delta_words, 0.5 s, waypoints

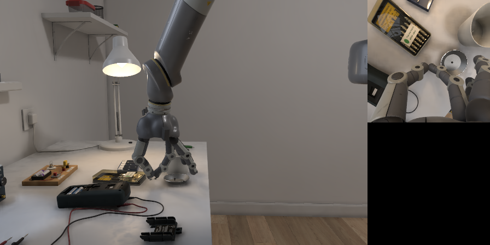R -83 265 875, -11 97 22, 91 0 42, 0, tips 0 -12 176, 30 108 169, 0 8 179, -30 108 169. Camera 313, 0 15 99, 100 0 0

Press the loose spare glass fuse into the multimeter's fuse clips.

R left 29 up 59 near 21 tipaway 1 ccw 15 tipleft 4t500534479i500487507m500451463r500487507
